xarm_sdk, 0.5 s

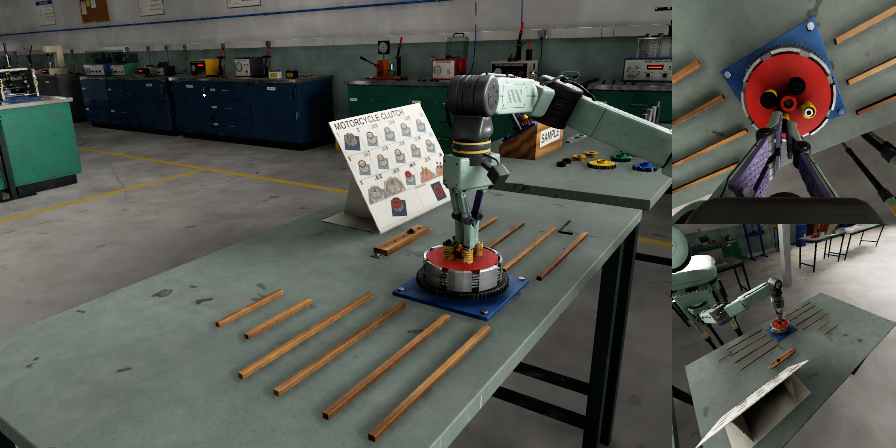R 439 511 117, -1 0 -100, -21 -98 0, 4. Base. Camera -206 1265 468, 77 -55 -31, -59 -80 -4
arm.set_servo_cartesian([438.6, 510.7, 117.4, -179.9, 0.3, -12.0])
arm.set_gripper_position(29)
base.move(0.0, 0.0, 0.0)

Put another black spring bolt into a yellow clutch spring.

arm.set_servo_cartesian([437.8, 511.0, 116.6, -179.9, 0.4, -49.1])
arm.set_gripper_position(127)
